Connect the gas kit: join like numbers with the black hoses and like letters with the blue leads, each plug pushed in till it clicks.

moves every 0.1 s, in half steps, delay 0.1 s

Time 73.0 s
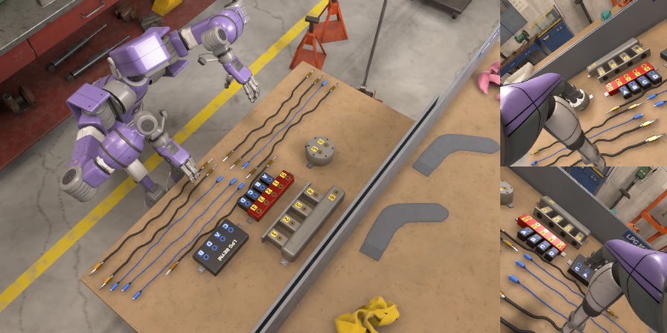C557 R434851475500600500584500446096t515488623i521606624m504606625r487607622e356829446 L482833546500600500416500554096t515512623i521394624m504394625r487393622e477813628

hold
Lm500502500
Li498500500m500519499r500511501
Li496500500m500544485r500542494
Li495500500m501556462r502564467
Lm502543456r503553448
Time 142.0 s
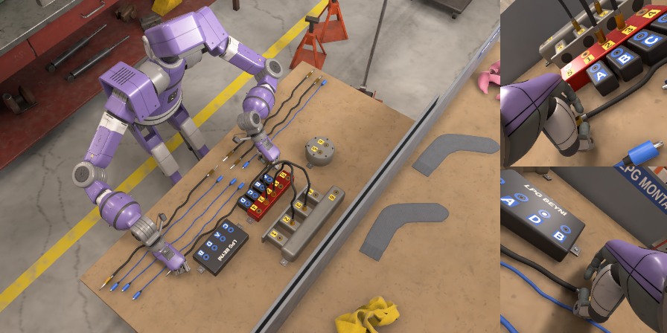C557 R428908408500600499579499439009t516530604i518564608m507543574r490540566e352856470 L508909515500600500422500562009t518471607i518435608m506457574r490460566e509868603

R500520510t502502503i501495500 L500512498
R502520506t502501503i501495500 Li500505500
Ri500495500 L500504498i501505500
Rt501499504i500495500 Li500503500
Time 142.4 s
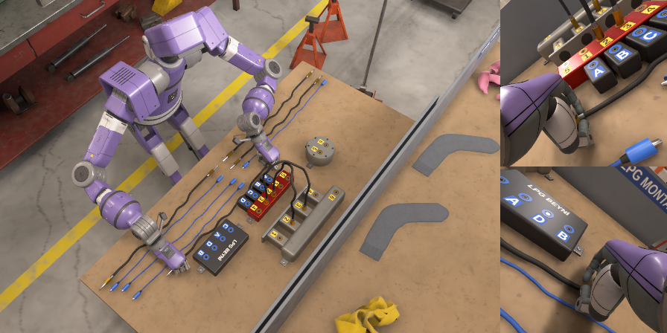C557 R428909409500600499579499439000t517537602i519559608m507543574r490540566e351856470 L508911515500600500422500562002t518466607i518440608m506457574r490460566e509868603

R498514502t501499505i501495500 Lt501495496i502507496m500500499r500500499
Rt501500504i501495499 Lt501488492i502511492m500500497r500500497
Rt501500504 L502500498t501489493
R498510500i500499499 L502496498t501488494i502512494m500500497r500500497
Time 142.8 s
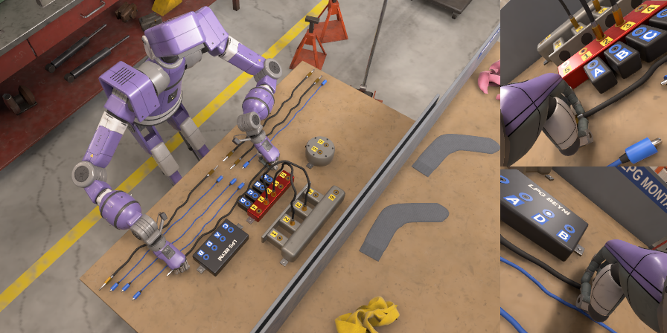C557 R428909409501600499579499439000t517539602i519554608m507543574r490540566e351856471 L508911515500600500422500562000t518464605i519443606m506457572r490460564e509868604

R498504500t500500504 L502490498m500500497r500500497
Lm500500497
Rt500500503 Lt501488494i500512493m500500497r500500497
Rt500501503 Lm500500497r500499497
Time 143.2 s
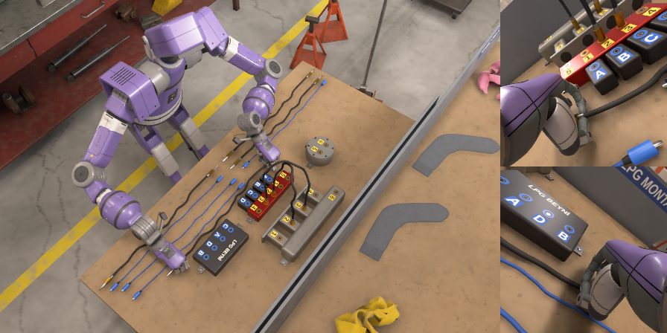C557 R428909409500600500579499439000t518541603i519554608m507543574r490540566e351856470 L508909515500600500422500562000t518464605i523444607m506457569r490459561e509868603

hold
Li503513493m500500497r500499497
Rt500501503i500499500
Rt500499501i500495498
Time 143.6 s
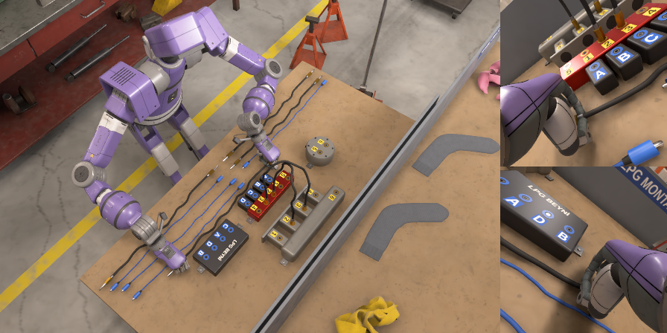C557 R428909409500600500579499439000t518543604i519555608m507543574r490540566e351856470 L508909515500600500422500562000t517464605i519444607m506457565r490458557e509868603

R498506502502500500500t500499500i501494497m500500499r500500499 L500498500498500500500m500499498r500499499
R498504502506500498500t500499500m500500498r500500498 L498496498496500502500
R498500502510500492500 L498494498492500508500
R500494502517500487500 L498490498485500513500
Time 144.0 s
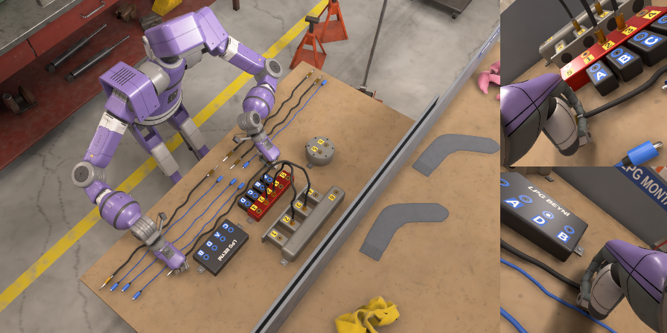C557 R428908409502600502579500439000t518542604i519553608m507543572r490540564e351856470 L508909514498600497422500562000t517464605i519444607m506456563r490457556e509868604

R502488502523500483500m500500499 L498486498477500517500
R502482502527500479500t501503500r500500499 L498484498473500521500
R504480504529500477500t501503499i501496497 L498482496471498523500
R506478506529500477500t501504499i501495497m500500499 L496480494471498523500e498494542
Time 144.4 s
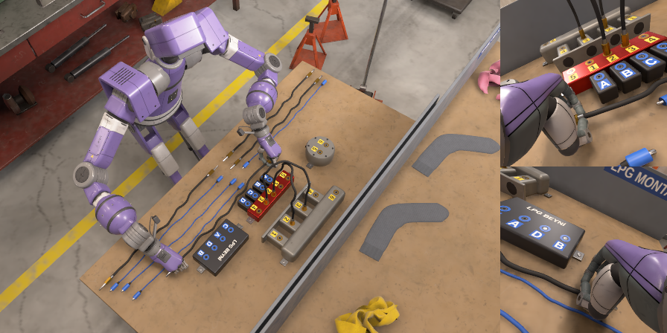C557 R429906411515597519579500439000t518542605i519552608m507543571r490540563e352856470 L507906513485597481421500562000t517464605i519444607m506456563r490457556e509868611

R508478508529500477500i501494497 L492478492469500525500
R510478510529500477500t501505498i501494496r500501499 L490478490469500525500
R517476519529500477500t501506498i501493496m500500499 L493480488473500523500
R525470525527502479500t500501500i500498499m500500497r500500497 L497478484473500521500
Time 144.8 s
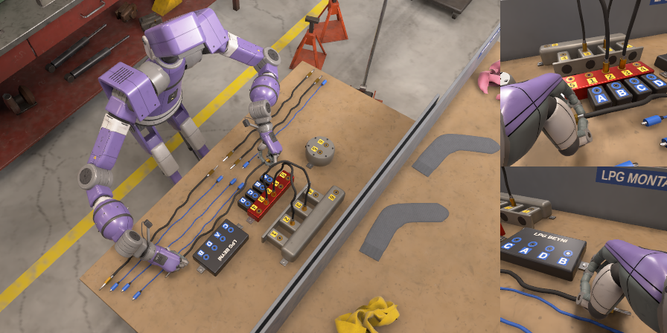C557 R431900414531586540579500439000t518542605i520552608m507543570r490541562e356859470 L505901510469586460421500561000t517464605i519444607m506456563r490457556e508868620

R540468536525504481500r500500497 L503476482473498519500
R554464544523508481500t500499500i500499499 L509476480475498519500
R564462551521510483500t500500499m500501499r500501500 L511474476479500517500
R572462555519512485500t500501500 L511472470481502515500
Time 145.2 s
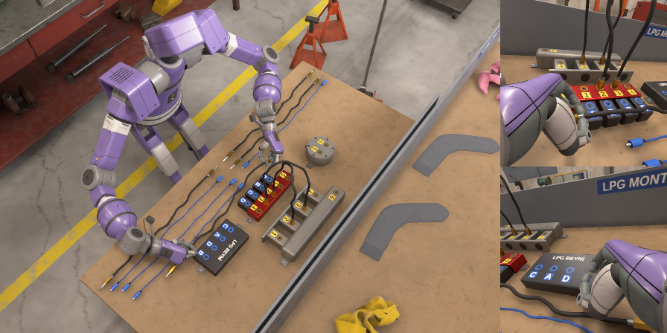C557 R441892422545573552576499435000t518541605i519552608m507543568r490541559e357862471 L505895506458572445421500561000t517464605i519444607m506456563r490457556e506868623

R576464557517512485500t500501500r500500501 L514470465481500513500
R579464560515512485500m500500501 L514470459483500513500
R580466558515512485500 L514474457483502513500
R580466556515512485500e518518507 L516478453483502513500e510496464
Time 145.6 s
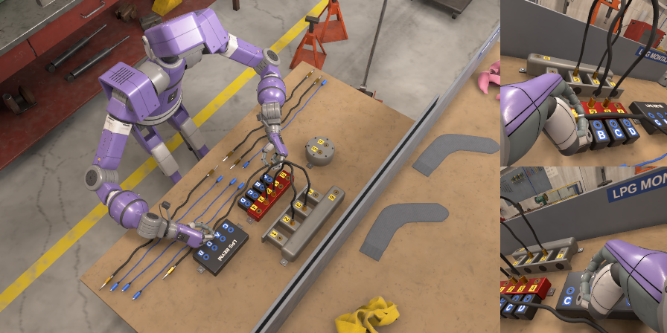C557 R458884435557561556570500429000t517541605i520553608m507544568r490541560e358866474 L508888497450560437421500562000t517464605i519444607m506456563r490457556e507869619

R582466558515512483500e522520507 L520482449483500513500e510496460
R582466558515514483500e530524507 L524484449483500511500
R576468551513512485500e536526510 L522492453485500511500t502484491i503516490m500499500
R566470545511510486500 L522496457488500509500t503481489i504518488
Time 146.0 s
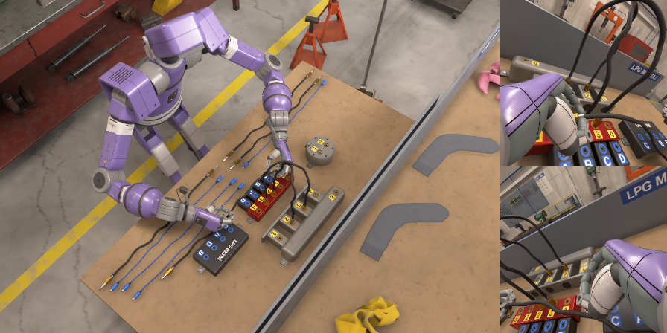C557 R476876448568547556563500423000t517541605i520553608m507544568r490541560e363870475 L512884486445547431422500562000t517464605i519444607m506456563r490457556e509868610

R550476536508508490500 L519502467490500508500t503480488i504519487
R531484523504506492500 L515502481494500506500
R517492513 L509500488496500504500
R506496504
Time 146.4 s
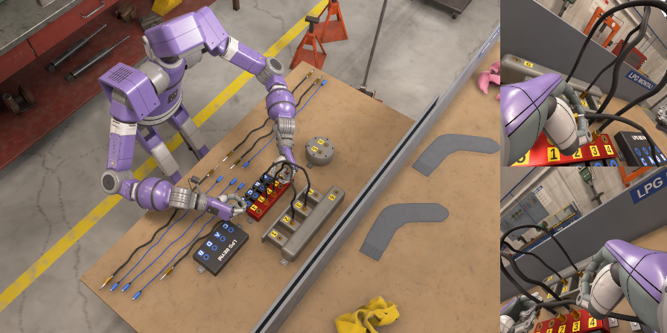C557 R486871454574540554559500419000t517541605i520553608m507544568r490541560e370875477 L516883480442539428422500563000t517463605i519445607m506455563r490457556e510866604

L500502500
R500500500502500500500i500498499
Rt500502500
R500500500500500500500
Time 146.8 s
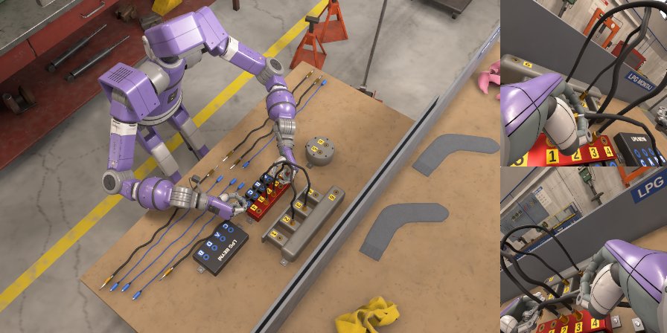C557 R487871455574539554559500419000t517541605i519553608m507544568r490541560e371875477 L516883480442539428422500563000t517463605i519445607m506455563r490457556e510866603

Ri500497498
L496508494502496502500
Rt501500500i500498499 L489518485506492506500
L483526479506490508500
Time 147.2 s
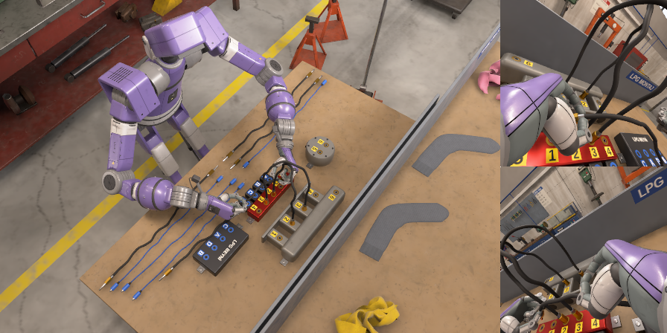C557 R487871455574539554559500419000t517541605i519553608m507544568r490541560e371875477 L515885479443539428421498561000t517463605i519445607m506455563r490457556e510867603

L483526475506490508500t502484491i503516490m500500499r500499499
Ri501498498 L487520481506492506500t502487493i502513492
L494510492t502486492i503514491
Lt502483490i503517489
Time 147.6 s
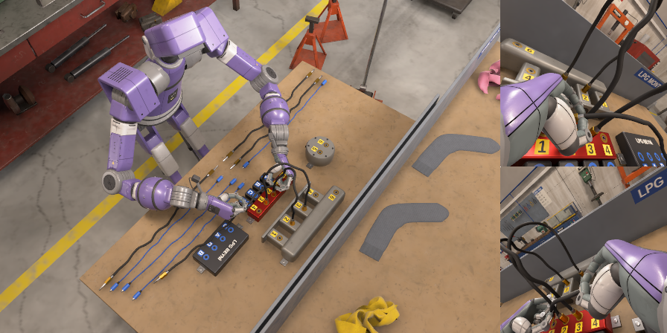C557 R487871455574539554559500419000t518541605i519552608m507544568r490541560e371875477 L512889475446539426418492556000t517464605i520445607m506455562r490456555e505872598

Ri500498499 Lt503480488i503519487m500500501r500500501
Rt500501500 Lt504477485i505521484
Lt504474483i505523482
Lt505473481i506525480
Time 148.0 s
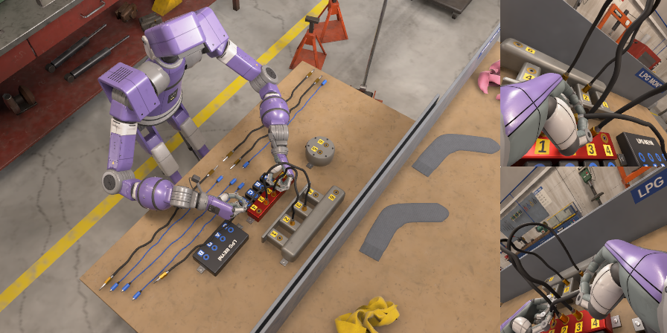C557 R487871455574539554559500419000t518541605i519553608m507544568r490541560e371875477 L513889475446539426417492556000t517463605i519445607m506455563r490456556e504873598

L498504498
L500502500500502498500
L502506500
L500510500
